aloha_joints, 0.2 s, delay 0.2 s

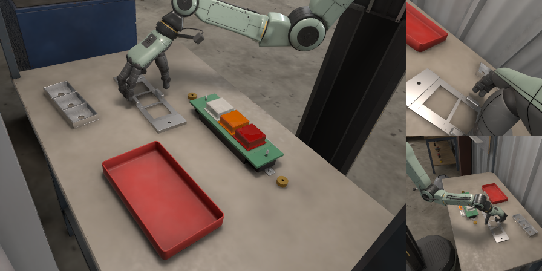R joints 52 18 83 23 -72 -39, 516 -412 44, 1 0 -100, 97 -25 1, 107, tips 19 -7 149, 31 119 150, 9 119 150, -13 48 79. Torso joints 761. Base. Camera 1071 214 597, -61 -44 -65, -65 75 10
[0.910, 0.320, 1.452, 0.400, -1.253, -0.683, 0.93, 0.019, -0.007, 0.149, 0.031, 0.119, 0.150, 0.009, 0.119, 0.150, -0.013, 0.048, 0.079, 0.761, 0.000, 0.000, 0.000]

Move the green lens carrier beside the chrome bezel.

[0.883, 0.276, 1.663, 0.370, -1.401, -0.594, 0.93, 0.019, -0.006, 0.149, 0.031, 0.120, 0.150, 0.009, 0.120, 0.150, -0.013, 0.048, 0.080, 0.761, 0.000, 0.000, 0.000]
